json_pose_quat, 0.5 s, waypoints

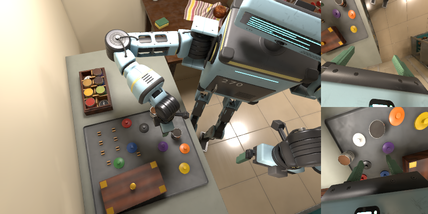R 354 -304 122, 0 0 -100, 85 53 0, 64. L 480 20 356, 0 -1 -100, 0 100 -1, 110. Base. Camera 673 -295 946, -45 -5 -89, -26 96 8
{"right": {"position": [0.354, -0.304, 0.122], "rotation": [0.002, -0.485, -0.874, 0.001], "gripper": 0.064}, "left": {"position": [0.480, 0.020, 0.356], "rotation": [0.001, -0.001, 1.000, -0.003], "gripper": 0.110}, "base": [0.000, 0.000, 0.000]}

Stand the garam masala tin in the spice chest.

{"base": [-0.005, 0.017, -0.236]}
